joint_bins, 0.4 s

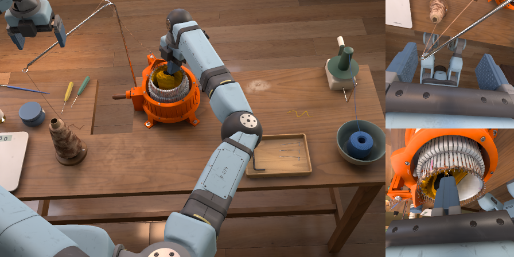R joints 76 26 -69 54 84 -97 -105, 768 -272 933, -15 18 -97, -75 -66 -1, 0. L joints 115 14 -95 75 -67 98 -118, 628 28 1228, 0 0 -100, 0 -100 0, 94. Torso joints 251. Camera -175 -382 2021, 55 4 -84, -2 -100 -6

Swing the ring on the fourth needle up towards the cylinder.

129 128 129 129 128 127 129 1 128 128 128 128 128 128 128 255 128
